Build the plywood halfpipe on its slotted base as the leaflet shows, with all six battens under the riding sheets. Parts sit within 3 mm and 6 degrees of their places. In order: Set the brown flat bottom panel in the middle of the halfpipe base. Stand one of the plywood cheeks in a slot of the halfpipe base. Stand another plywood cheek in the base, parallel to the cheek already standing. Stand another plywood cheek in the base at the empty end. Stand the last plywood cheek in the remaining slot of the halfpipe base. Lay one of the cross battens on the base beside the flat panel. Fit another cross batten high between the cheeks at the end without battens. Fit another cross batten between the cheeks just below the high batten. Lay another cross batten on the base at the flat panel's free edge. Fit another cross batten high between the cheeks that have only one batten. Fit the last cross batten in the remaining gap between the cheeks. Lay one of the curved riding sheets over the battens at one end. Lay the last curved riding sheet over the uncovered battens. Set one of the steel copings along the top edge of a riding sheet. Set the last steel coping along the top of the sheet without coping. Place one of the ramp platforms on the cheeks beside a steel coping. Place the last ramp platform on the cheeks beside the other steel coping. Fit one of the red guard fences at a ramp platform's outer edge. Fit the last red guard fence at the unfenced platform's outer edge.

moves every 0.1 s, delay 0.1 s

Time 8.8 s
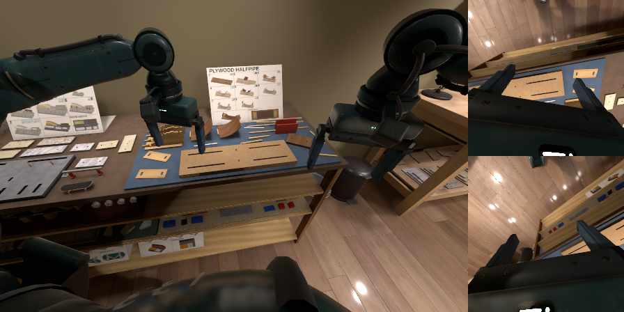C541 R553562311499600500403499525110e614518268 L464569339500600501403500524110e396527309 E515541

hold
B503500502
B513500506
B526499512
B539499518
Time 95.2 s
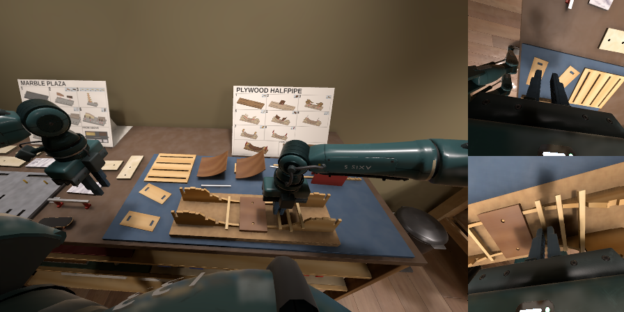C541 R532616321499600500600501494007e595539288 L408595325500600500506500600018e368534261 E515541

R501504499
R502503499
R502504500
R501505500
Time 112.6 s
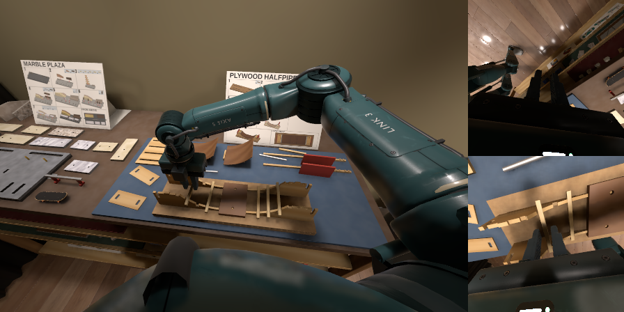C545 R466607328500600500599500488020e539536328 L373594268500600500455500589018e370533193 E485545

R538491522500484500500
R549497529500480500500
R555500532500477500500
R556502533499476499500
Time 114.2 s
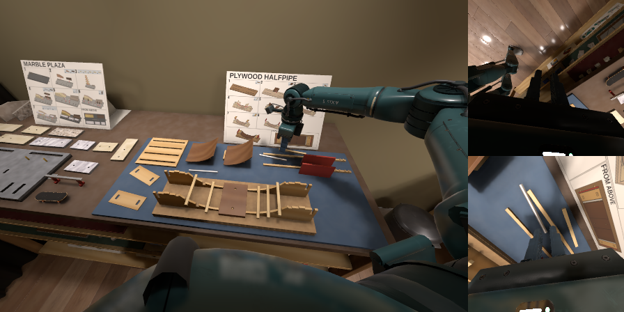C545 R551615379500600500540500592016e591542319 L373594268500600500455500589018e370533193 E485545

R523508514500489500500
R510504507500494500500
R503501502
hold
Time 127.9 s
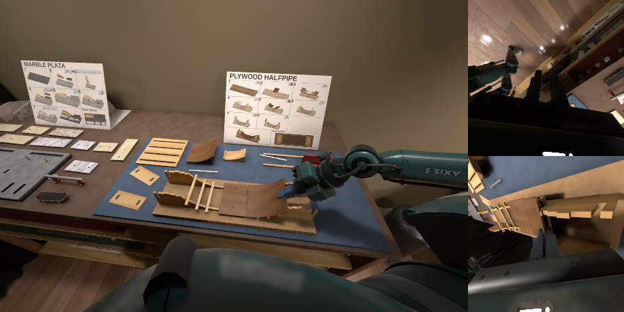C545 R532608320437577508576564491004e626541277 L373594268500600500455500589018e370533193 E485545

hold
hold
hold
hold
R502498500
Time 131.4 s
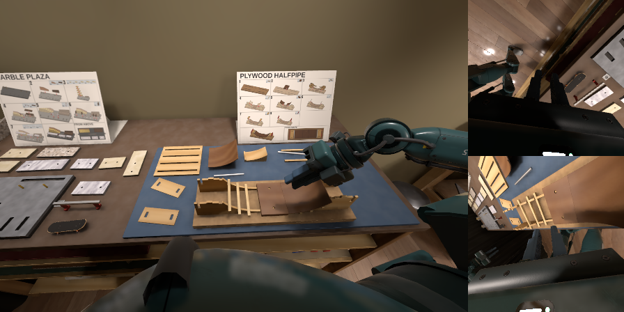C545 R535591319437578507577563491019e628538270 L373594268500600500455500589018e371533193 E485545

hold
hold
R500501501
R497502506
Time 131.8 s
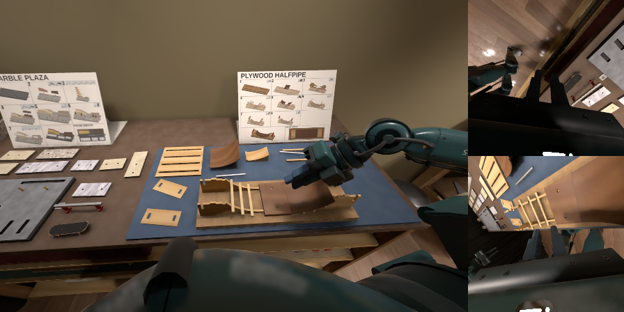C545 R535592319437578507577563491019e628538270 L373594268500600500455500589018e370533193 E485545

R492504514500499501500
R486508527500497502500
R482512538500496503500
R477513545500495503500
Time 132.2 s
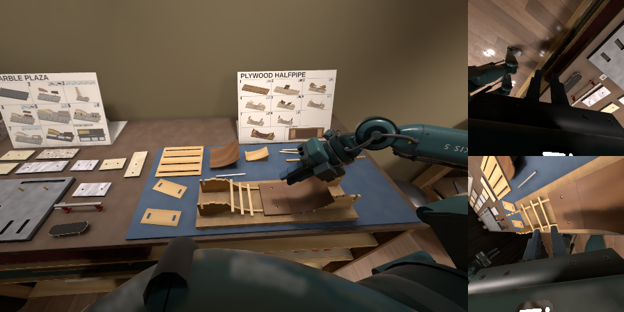C545 R532593325436577506576564492019e626540277 L373594268500600500455500589018e370533193 E485545

R475514548500495503500
R475514549500495503500
R475515550500496503500
R475515550501496503500e464515539
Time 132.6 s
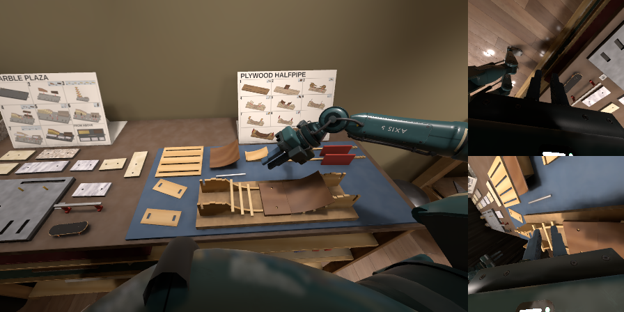C545 R520599347432573500573568498019e612548301 L373594268500600500455500589018e370533193 E485545

R475515549501496503500e461513537
R477513547500496503500
R479512542500496503500
R485509532500497502500
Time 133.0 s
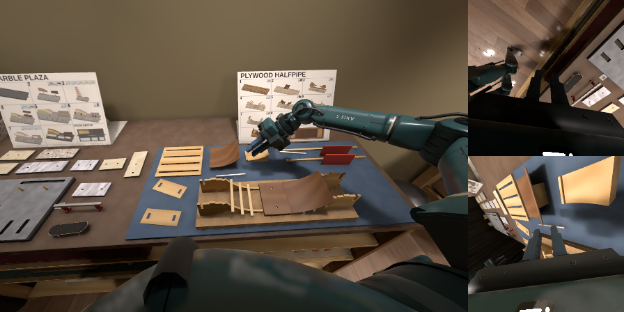C545 R510605367429570495570572503019e595554315 L373594268500600500455500589018e370533193 E485545

R490506520
R496503510501499500500
R499501503501500500500
hold
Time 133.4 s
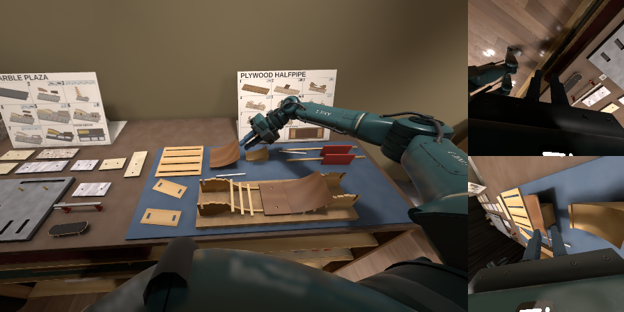C545 R506607375428569493569573505019e589556318 L373594268500600500455500589018e370533193 E485545

R501500500
R500500501
R496502501500501501500
R491505500500501502500
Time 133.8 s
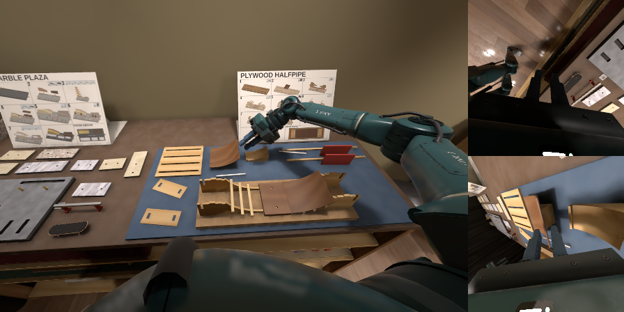C545 R506607375428569494569573505019e589556318 L373594268500600500455500589018e370533193 E485545

R489508500
R489509500
R489509499
R490509498
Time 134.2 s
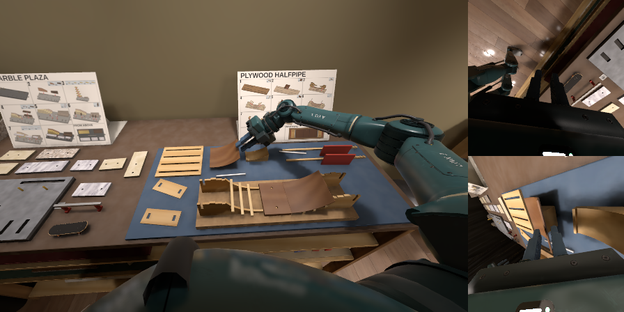C545 R502610375426567494567574504019e586558319 L373594268500600500455500589018e370533193 E485545

R493507499
R496505500
hold
R499501500
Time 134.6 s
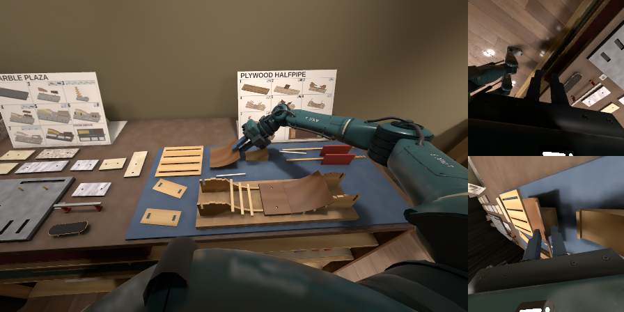C545 R499613375426567494567574504019e584560319 L373594268500600500455500589018e370533193 E485545

R500500500500501500481
R500500500
hold
hold
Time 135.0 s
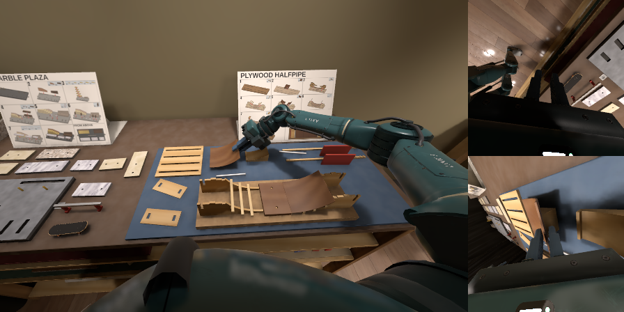C545 R499613375426567495567574503004e584559319 L373594268500600500455500589018e370533193 E485545

hold
hold
R500495500500499500500
R500489499500498500500
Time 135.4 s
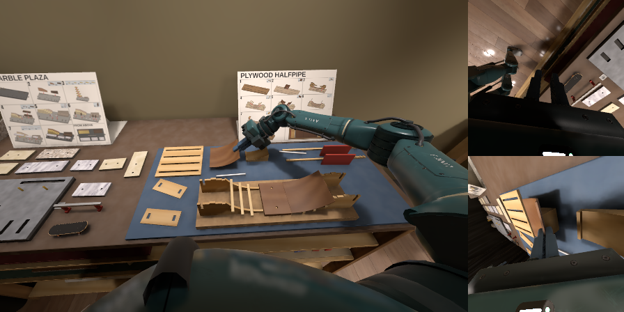C545 R499613375426567495567574503002e584560319 L373594268500600500455500589018e370533193 E485545

R499479495501493500500
R499473490501486499500
R498468484500478499500
R497467479500473499500
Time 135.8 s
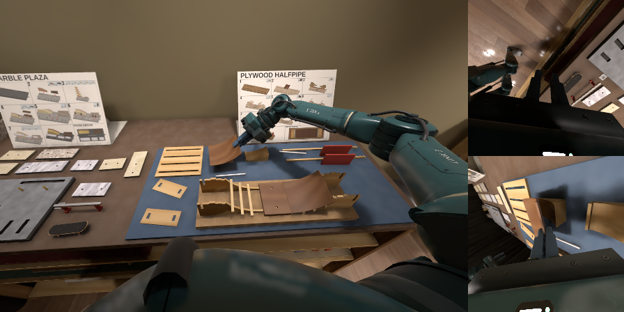C545 R499604372428568485567573514002e584556320 L373594268500600500455500589018e370533193 E485545

R497469477500470499500
R498471477500469499500
R498478478501468499500
R499485478501468499500
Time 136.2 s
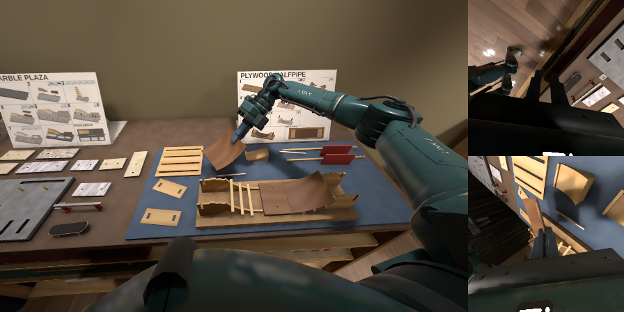C545 R498590361445570454553572545002e573550326 L373594268500600500455500589018e370533193 E485545

R499492478501468499500
R500495478501469499500
R500498479501469499500
R501499480501469499500
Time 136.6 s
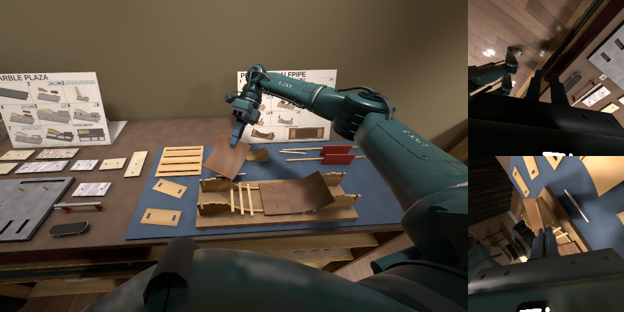C545 R498588352471572436528570566002e561547328 L373594268500600500455500589018e370533193 E485545

R500499480501469499500e474492502
R501500481501468499500e475487501
R500500482501468500500e475479501
R500501483501469500500e478477500
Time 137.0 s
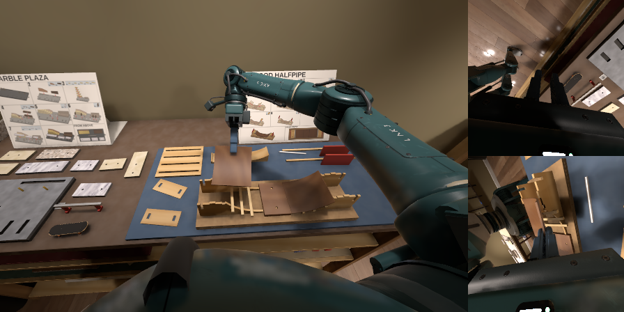C545 R498589345499573432500568573002e552545329 L373594268500600500455500589018e370533193 E485545

R501500483502469500500e480476499
R501501484501469500500e479475497
R500503485501469501500e479476496
R499505485501469501500e482484496
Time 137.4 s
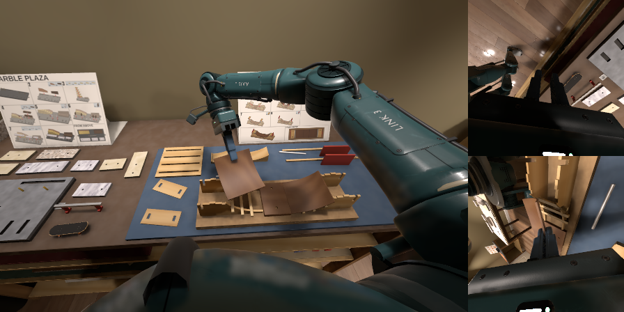C545 R498589337529574440468567567002e543535328 L373594268500600500455500589018e370533193 E485545

R499507485501468501500e484485495
R498508486500468501500e482485494
R498509486500469501500
R497510486501469501500
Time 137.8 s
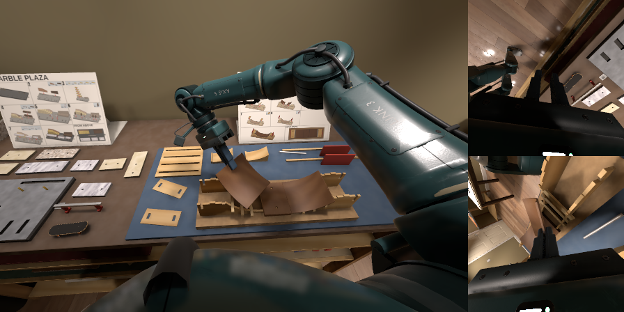C545 R498592331552576460440565546002e535528326 L373594268500600500455500589018e370533193 E485545

R497511487501469501500
R496512487500469501500
R496515487499471501500
R496517488499473502500
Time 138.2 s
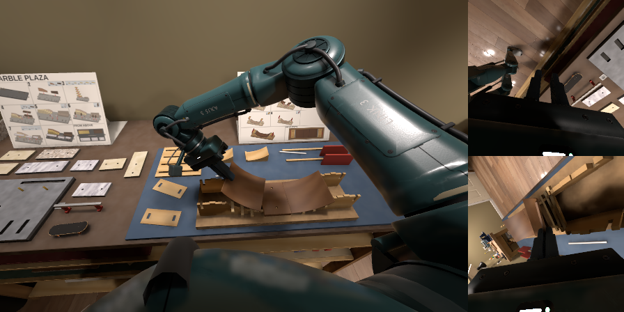C545 R496597326563577487425564516002e531526325 L373594268500600500455500589018e370533193 E485545

R497515492500480501500
R497510495500488501500
R498505497500494500500
R500502499500498500500
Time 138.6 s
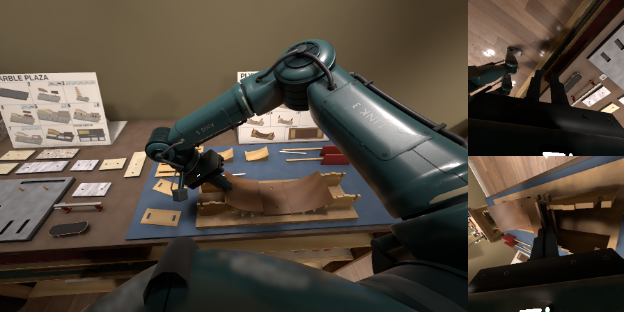C545 R495603322563578503422563496002e527527324 L373594268500600500455500589018e370533193 E485545

hold
hold
R501505500500501500500
R502510500500502500500
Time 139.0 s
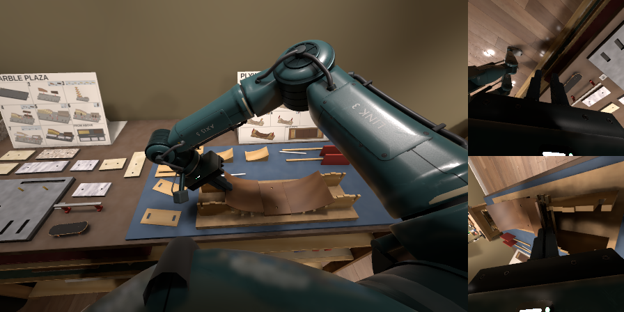C545 R495604322563578504423563495002e527527324 L373594268500600500455500589018e370533193 E485545

R502510500
R501507501
R500505500
R500504500
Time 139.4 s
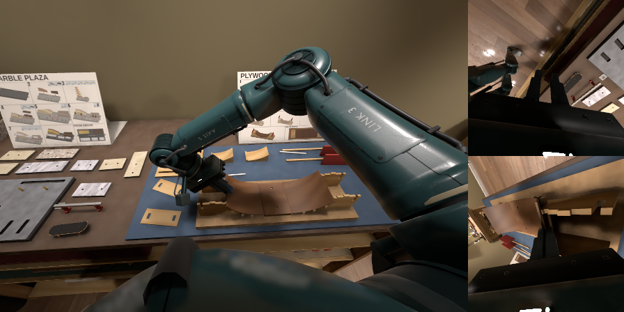C545 R496607322563578503422563497002e527530324 L373594268500600500455500589018e370533193 E485545

hold
hold
hold
R500500500500500501517
hold
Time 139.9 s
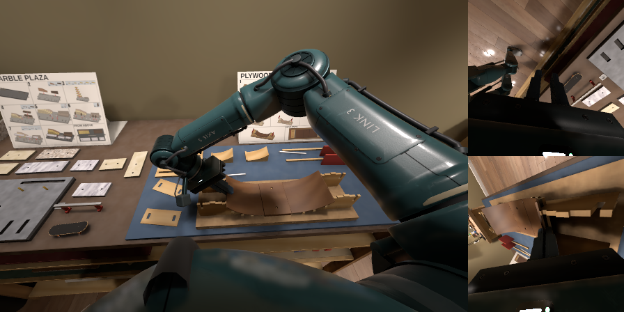C545 R496608322563577503423563496002e527530324 L373594268500600500455500589018e370533193 E485545

hold
hold
hold
hold
R498498500
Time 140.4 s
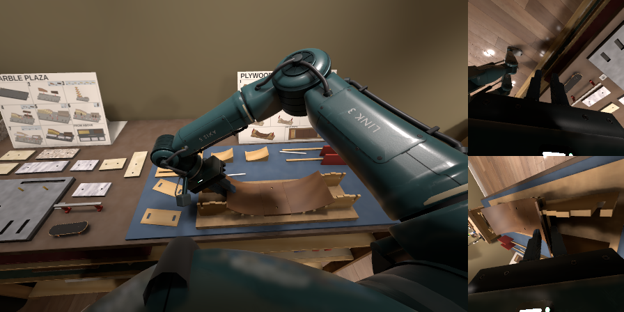C545 R496608322563578503422563496019e527530324 L373594268500600500455500589018e370533193 E485545

R496494500
R494488500500502501500e498491498
R494482502500505502500
R496479506501512505500
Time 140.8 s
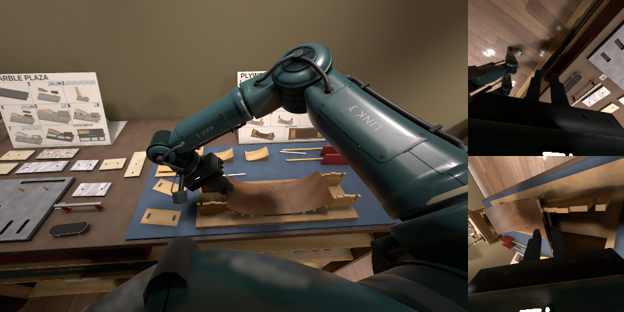C545 R494603323561579501421561499019e527527324 L373594268500600500455500589018e370533193 E485545

R499480511501519508503
R501486514502524510500
R502491516503527512500
R501497517504529512500
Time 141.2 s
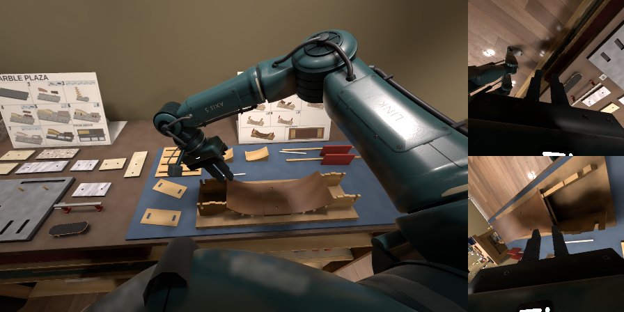C545 R494597327550586487417552522022e534524325 L373594268500600500455500589018e370533193 E485545

R501501519505529512500
R501504519507529511500e526498503
R501504520508529510500
R501505520509528509500
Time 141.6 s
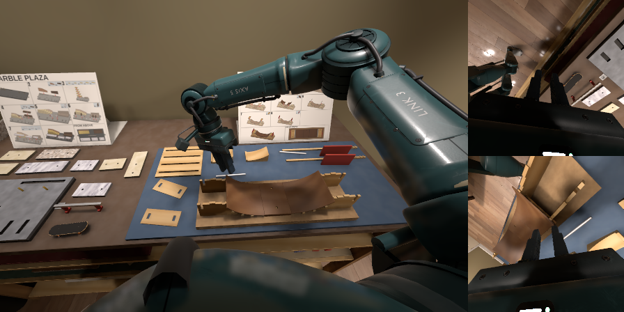C545 R494597335527594478428535560022e546524327 L373594268500600500455500589018e370533193 E485545

R501509520510528509500
R501516521511528508500
R502524522512528506500
R502533522512528505500
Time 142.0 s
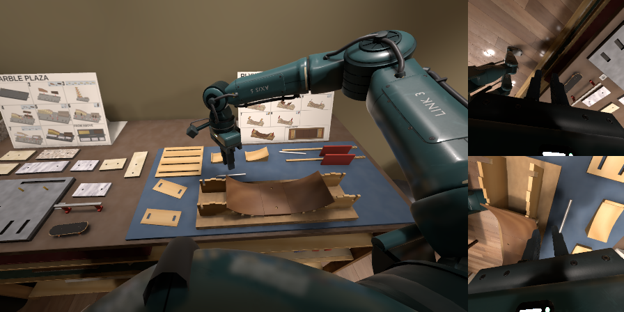C545 R494602344507599485455517588022e556524328 L373594268500600500455500589018e370533193 E485545

R502538520512526504500e504509501
R503531516509520502500
R502520510506513501500
R501510505
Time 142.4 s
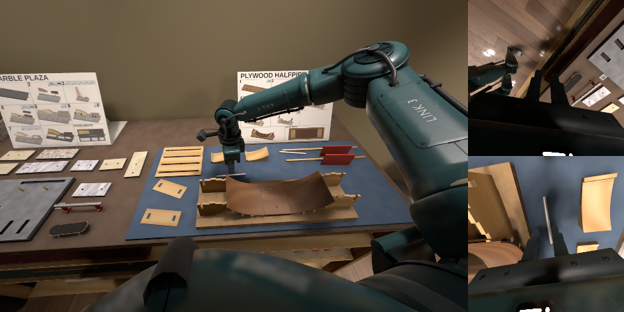C545 R495616352500600499489501599022e558529328 L373594268500600500455500589018e370533193 E485545

R500504502501502500500
hold
hold
R500504500500500501500
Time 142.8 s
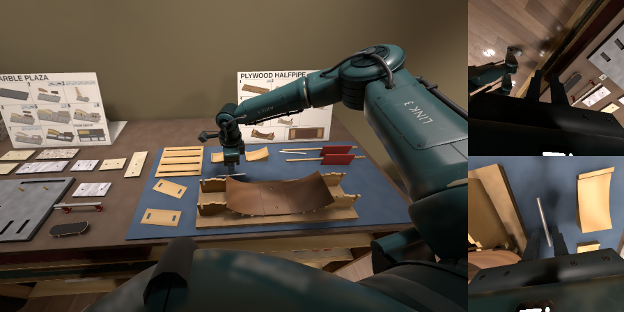C545 R495617353500600500491500600022e558529328 L373594268500600500455500589018e370533193 E485545

R499510501501501501500
R499515501
R500517500
R500513500
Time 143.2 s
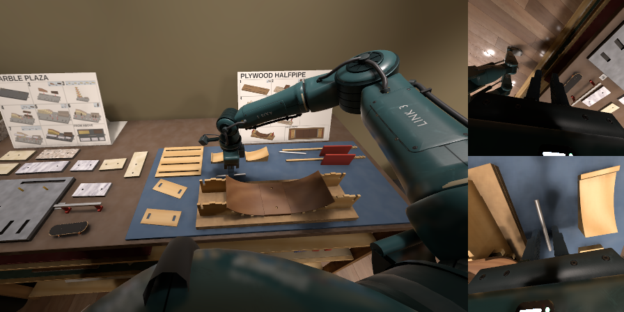C545 R495622353499600500492500600022e557531329 L373594268500600500455500589018e370533193 E485545

R500508500500500500493
R500503499
R501501497
hold
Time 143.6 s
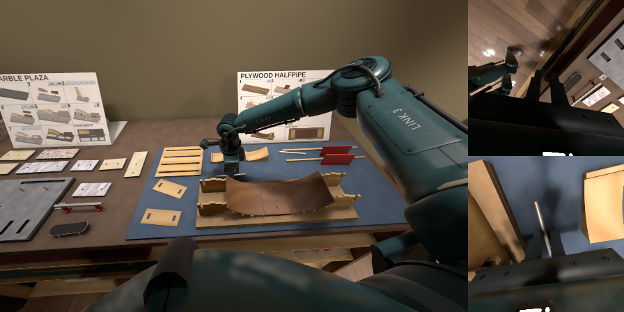C545 R495625352499600500492500600015e556534329 L373594268500600500455500589018e370533193 E485545

R500499499
hold
R500500500500500500485
R500500500
hold
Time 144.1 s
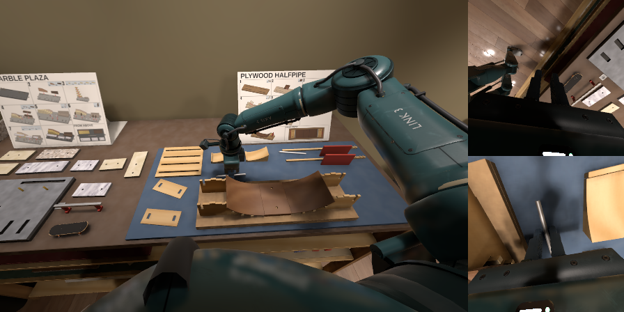C545 R495625352499600500492499600012e557533329 L373594268500600500455500589018e370533193 E485545

hold
hold
hold
R500495499499499500500
R500489498499497500500
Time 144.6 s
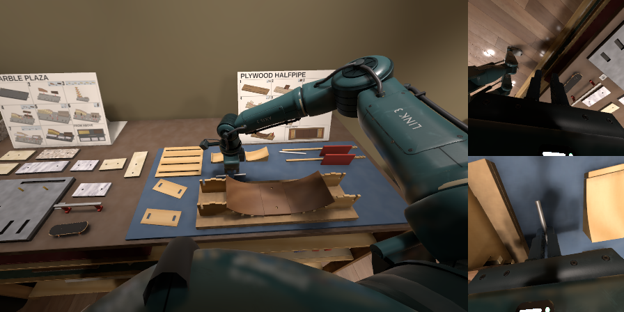C545 R495624352499600500491500600007e557533329 L373594268500600500455500589018e370533193 E485545

R499478495498493500500
R498468491497488500500
R497460488496482499500
R497458484494478498500
